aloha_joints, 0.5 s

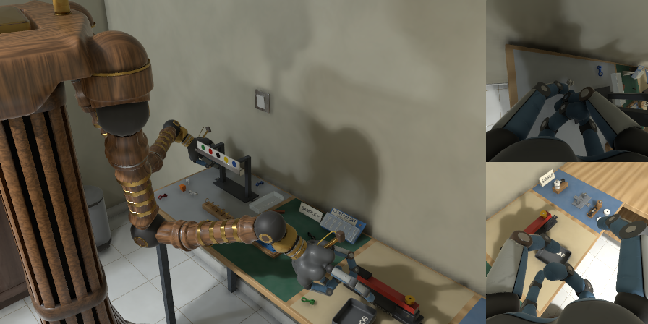R joints -79 18 129 126 0 -68 117, 519 -596 176, 58 -47 -67, -81 -25 -53, 0, tips 0 -30 166, 87 0 179, 0 -26 113, -88 0 179. L joints -24 15 75 89 35 -90 101, 661 411 43, 62 -46 -64, 58 -29 76, 0, tips 0 -19 149, 9 0 178, 0 23 112, -9 0 178. Torso joints 510. Base. Camera -164 -1242 1059, 43 76 -48, 86 -50 -2
[-0.424, 0.270, 1.308, 1.562, 0.619, -1.576, 1.756, 0.00, 0.000, -0.019, 0.149, 0.009, 0.000, 0.178, 0.000, 0.023, 0.112, -0.009, 0.000, 0.178, -1.386, 0.312, 2.260, 2.204, 0.003, -1.184, 2.037, 0.00, 0.000, -0.030, 0.166, 0.087, 0.000, 0.179, 0.000, -0.026, 0.113, -0.088, 0.000, 0.179, 0.510, 0.000, 0.000, 0.000]

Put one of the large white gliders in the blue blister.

[-0.426, 0.238, 1.326, 1.629, 0.652, -1.634, 1.780, 0.00, 0.000, -0.026, 0.140, -0.003, 0.000, 0.170, 0.000, 0.026, 0.114, 0.003, 0.000, 0.170, -1.385, 0.310, 2.258, 2.202, 0.002, -1.184, 2.039, 0.00, 0.000, -0.030, 0.166, 0.088, 0.000, 0.179, 0.000, -0.026, 0.114, -0.088, 0.000, 0.179, 0.510, 0.000, 0.000, 0.000]
